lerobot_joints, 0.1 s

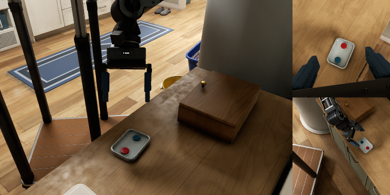R joints 53 103 107 96 112 53 -67, 240 -697 138, -6 -58 -81, -100 8 1, 94. Torso joints 321. Camera 233 -1221 511, 9 81 -58, 99 -10 1
{"j1.pos": 53.4, "j2.pos": 103.3, "j3.pos": 107.0, "j4.pos": 95.6, "j5.pos": 111.8, "j6.pos": 52.6, "j7.pos": -66.8, "grip.pos": 100, "t1.pos": 321.0}

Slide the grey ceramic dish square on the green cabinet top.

{"done": true}
